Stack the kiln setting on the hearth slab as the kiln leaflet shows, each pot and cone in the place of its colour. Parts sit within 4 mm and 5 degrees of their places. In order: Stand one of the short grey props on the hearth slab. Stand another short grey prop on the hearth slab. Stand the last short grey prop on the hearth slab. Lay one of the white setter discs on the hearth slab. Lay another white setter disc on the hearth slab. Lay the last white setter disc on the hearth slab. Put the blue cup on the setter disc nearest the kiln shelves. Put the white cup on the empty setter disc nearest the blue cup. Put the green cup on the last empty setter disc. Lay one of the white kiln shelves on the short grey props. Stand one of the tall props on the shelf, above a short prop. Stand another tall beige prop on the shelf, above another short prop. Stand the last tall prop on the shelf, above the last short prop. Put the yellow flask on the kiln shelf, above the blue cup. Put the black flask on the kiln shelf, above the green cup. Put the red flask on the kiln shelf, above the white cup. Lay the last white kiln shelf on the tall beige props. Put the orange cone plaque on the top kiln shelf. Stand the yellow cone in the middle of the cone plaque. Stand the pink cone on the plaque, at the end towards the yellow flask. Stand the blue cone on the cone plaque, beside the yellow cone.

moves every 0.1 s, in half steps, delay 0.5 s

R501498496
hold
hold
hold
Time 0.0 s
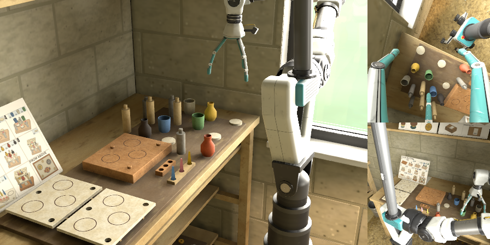C525 R547658715500600500446500416175t500404700i583548700m417548700e635578706

R500496498
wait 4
R501498496500498500500
R501498496500488500500t500506500i495497500m505497500
R501498496500480500500t500512500i490494500m510494500
R500498498500480500500t500512500i490494500m510494500
Rt500511500i491495500m509495500
Rt500511500i490495500m510495500
Rt500511500i491495500m509495500
Rt500511500i491495500m509495500
Rt500511500i491494500m509494500
Rt500511500i491494500m509494500
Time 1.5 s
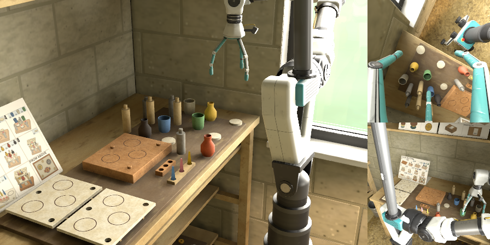C525 R547658715500600499453500411154t500417700i572542700m428542700e635579707

R501496496t500511500i490494500m510494500
R501496494t500511500i490495500m510495500
R501494494t500511500i490495500m510495500
R501496494t500512500i490494500m510494500
Rt500512500i490494500m510494500
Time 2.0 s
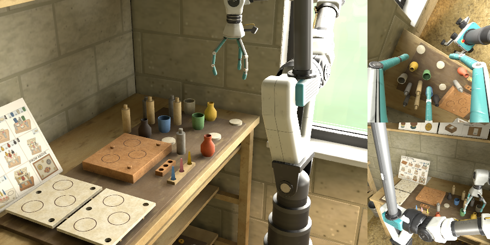C525 R547658715500600499455500411119t500435700i557533700m443533700e635579707

Rt500512500i490494500m510494500
Rt500512500i489494500m511494500
Rt500505500i490494500m510494500
Rt500504500i495497500m505497500 B502502501
Rt500504499i497498499m503498499 B507511504
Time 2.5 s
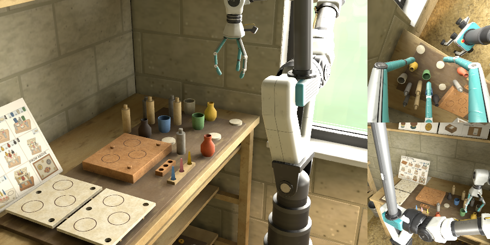C525 R547658715500600499455500411082t500454700i542524700m458524700e635579707

Rt500509498i492495498m508495498 B514524508
Rt500501500i499500500m501500500 B522537512
Rt500497501 B529547518
Rt500496501 B535555524
B536555523
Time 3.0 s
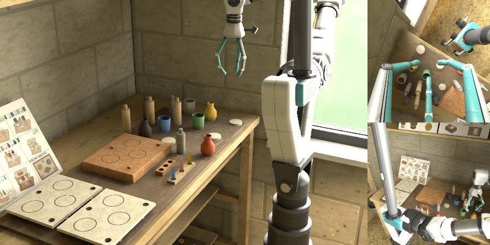C525 R546658715500600499455499411053t500467700i528516700m472516700e633579706

Rm499500500 B530553521
B525540511
B518535511
B508522504
hold
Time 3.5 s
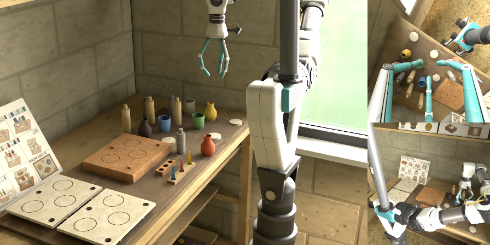C525 R517657699500600500460500408049t500469700i527516700m473516700e599579698

hold
hold
hold
hold
R499494488502500500500
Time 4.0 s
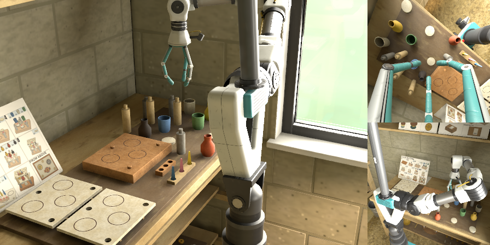C525 R492657687501600500463501407050t500469700i527516700m473516700e582578688

R498492486
hold
hold
hold
hold
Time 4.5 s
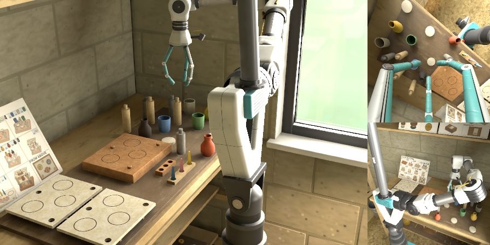C525 R495658691500600499463499407050t500469700i527516700m473516700e583579690

hold
R504498498
R508496501
R515496508502502500500
R522494516
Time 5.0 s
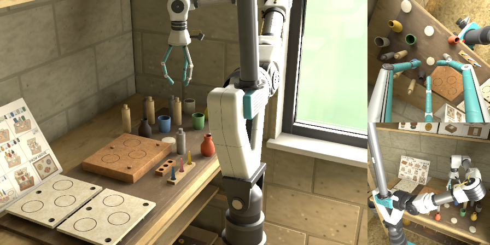C525 R494658689500600500463500407050t500469700i527516700m473516700e583579690

R529494521502504502500e534520500
R535496526502504502500e542524499
R544498529502506502500e548530498
R548500533502506502500e552538500
R552504532500506502500e554544500
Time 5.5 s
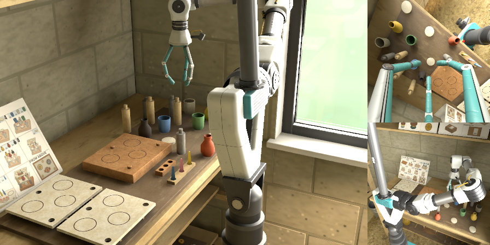C525 R496658690500600500463500407050t500469700i527516700m473516700e585580690

R554508532500504502500
R554512530
R551516526498500502500
R547522523e545570507
R543526519498498502500e539576509
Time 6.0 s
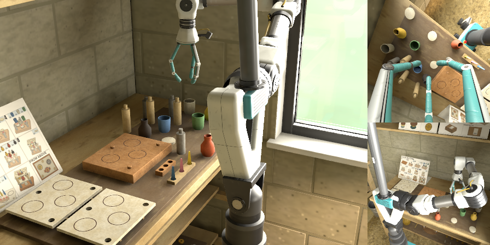C525 R503657696499600501460500409050t500469700i527516700m473516700e594586689

R536530516498496500500e532578512
R529530511498494500500e524578513
R521532506496492498500e514578516
R512532503498490498500e506574517
R504530500498486498500e496570519
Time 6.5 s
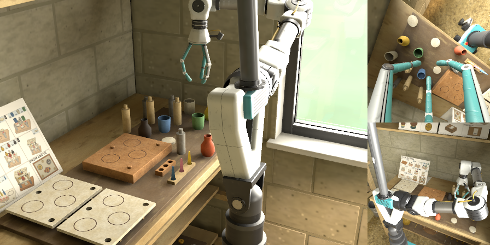C525 R513661702497600500459498409050t500469700i527516700m473516700e604597690

R498528498500486498500e494562517
R491524495500484498500e486556518
R487520493502484498500e480550518
R485516494502484498500e480540516
R483512494504484498500e478536517
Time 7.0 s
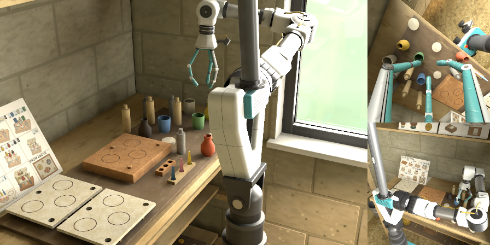C525 R518667705496600497463496407050t500469700i527516700m473516700e607612693

R483510494504486498500
R483506494504488498500
R483504494504488498500
R487502495504490498500
R489500495504492498500
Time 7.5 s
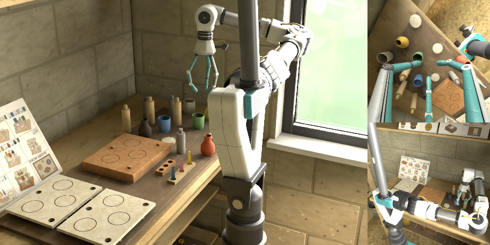C525 R516672704497600497473496404050t500469700i527516700m473516700e603622697

R492498497
hold
R498496496500498500500
hold
hold
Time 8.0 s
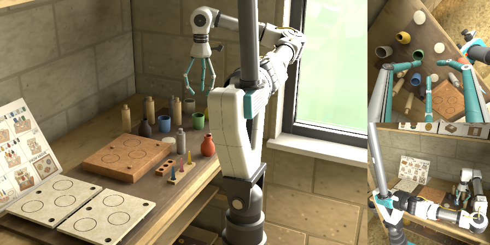C525 R513674704499600499481499402050t500469700i527516700m473516700e599626699

hold
hold
R489504513
R476510535
R455518564
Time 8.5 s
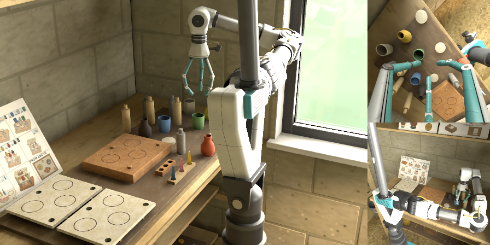C525 R512674704500600500483500401050t500469700i527516700m473516700e598626700

R440526588
R429530603
R424534612
R423534614
R423534614
R424534612
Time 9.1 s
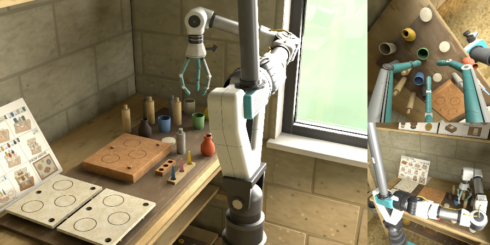C525 R507676712500600499483499401050t500469700i527516700m473516700e591630702

R428532607
R440526590
R454520568
R471510542
hold
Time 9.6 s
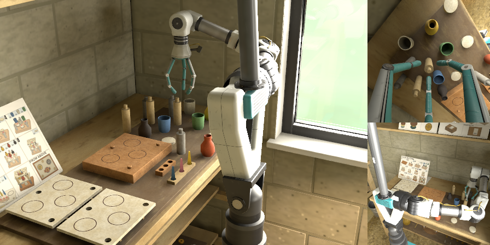C525 R492684735500600498483498401050t500469700i527516700m473516700e572638707

hold
hold
hold
hold
hold
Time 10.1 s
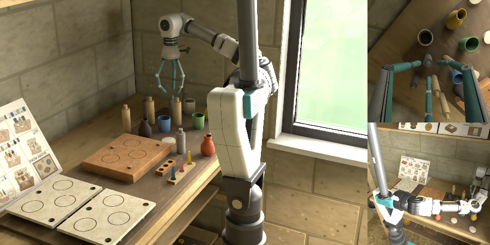C525 R482688749500600499483499401050t500469700i527516700m473516700e558640708

R505516495502500500500
R507538493
R507564493
R505578495
R504572498
R504556498t500503500i498498500m503499500
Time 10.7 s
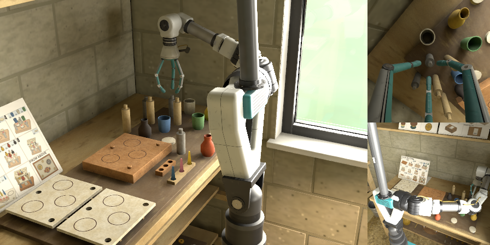C525 R482689749500600500483500401050t500469700i527516700m473516700e559640708

R502532498t500505500i496497500m504497500
Rt500505500i496497500m504497500
Rt500505500i496498500m504497500
R502500496t500505500i496498500m505498500
Rt500505500i496498500m505498500
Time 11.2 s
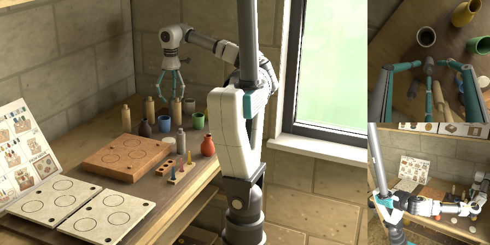C525 R483702749500600500483500401049t500469700i526516700m473516700e562644707

Rt500505500i496497500m504498500
Rt500501500i496497500m501500500
Rt500504498i495497498m505497498
Rt500509497i489494496m512493496
Rt500510497i488493496m513492496
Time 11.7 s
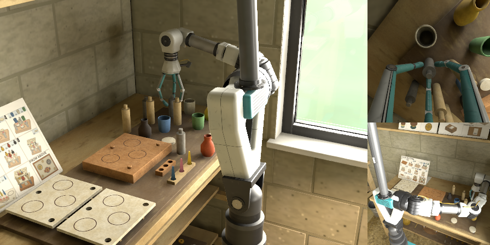C525 R483704749500600500483500401033t500478700i520512700m480511700e562644707

R500484496
R500464496
R499432490i488494496m513493496
R496400482t500510497
R492378467t500511497i486493495m514492495
R488370447t500512496i484492494m516490494e480462504
R483378423t500513496i483490493m518489493e488456503
R478396402i483490494e494450503
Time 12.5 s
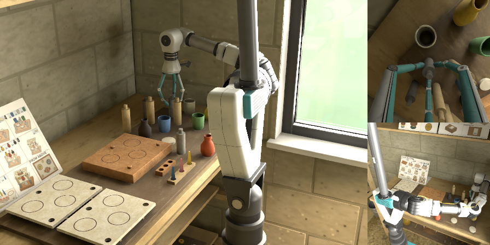C525 R483702749500600500483500401029t500480699i519510699m482511699e562643707

R472420382e494450503
R469444369e490464501
R468466361e490472501
R467486357e482486500
R467500355e478492501
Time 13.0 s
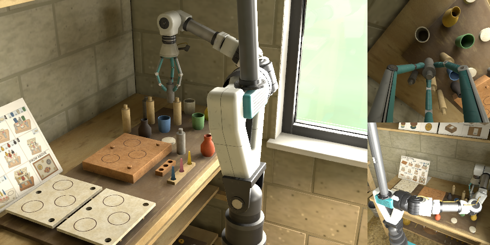C525 R481680740500600501483501401028t500480699i518511699m482511699e560636708

R465508355e470492500
R465512355e468494500
R465512355e453498497
R467514353e447500496
R467514353e443492495
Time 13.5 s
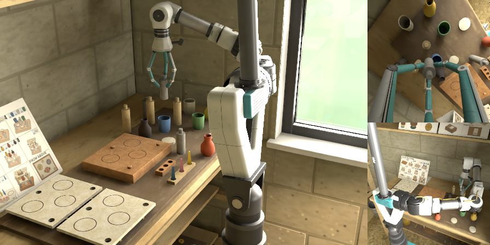C525 R475672715500600501483501401028t500480699i518511699m482511699e557630708

R465514355e435488492
R465512355e426492488
R465514355e416502484
R465514355e409502478
R467516355e410484474
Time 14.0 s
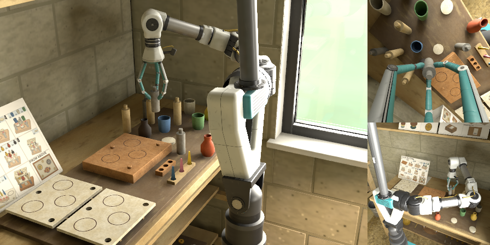C525 R467675687500600501483501401028t500480699i518511699m482511699e547629708

R467516355e408478468
R467518355
R467522357
R467528359
R468534365
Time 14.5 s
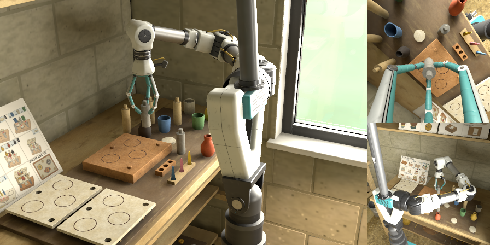C525 R460678659500600501483501401028t500480699i518511699m482511699e530627704

R472540384
R480544414
R490538445
R497524472
hold
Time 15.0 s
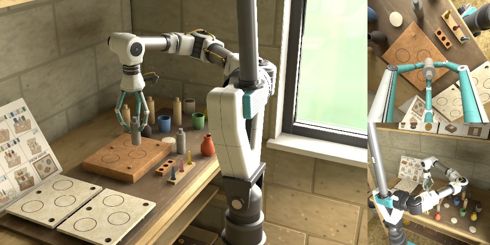C525 R453683631500600501483501401028t500480699i518511699m482511699e508625694

hold
hold
hold
hold
hold
